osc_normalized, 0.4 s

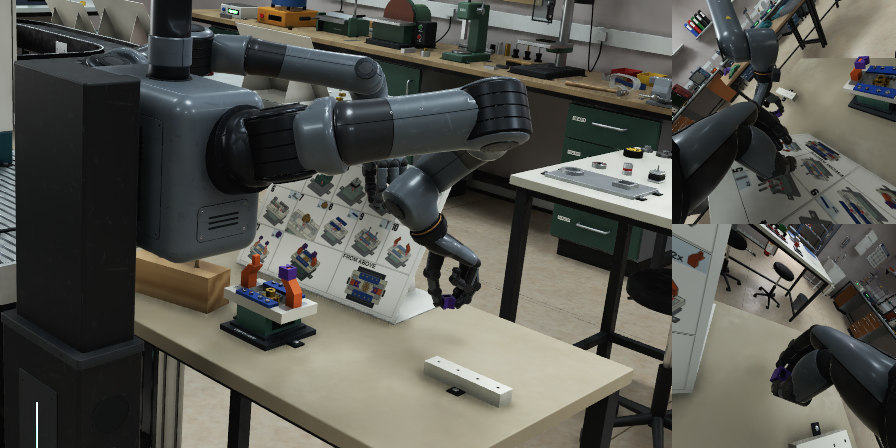R 513 -222 89, 0 0 -100, 89 -46 0, 18, tips 17 28 123, 25 63 124, 6 62 124, -14 42 56. L 560 5 208, 0 0 -100, 34 94 0, 19, tips 17 -29 123, 25 -64 125, 6 -64 125, -13 -41 67. Base. Camera -892 -1221 734, 71 64 -29, 69 -72 8

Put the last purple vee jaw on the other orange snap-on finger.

[-0.353, 0.423, 0.154, 0.005, 0.008, 0.231, 0.93, 0.000, 0.000, 0.000, 0.000, 0.000, 0.000, 0.000, 0.000, 0.000, 0.000, 0.000, 0.000, 0.000, 0.000, 0.000, 0.000, 0.000, 0.000, 0.61, 0.000, 0.000, 0.000, 0.000, 0.000, 0.000, 0.000, 0.000, 0.000, 0.000, 0.000, 0.000, 0.000, 0.000, 0.000]
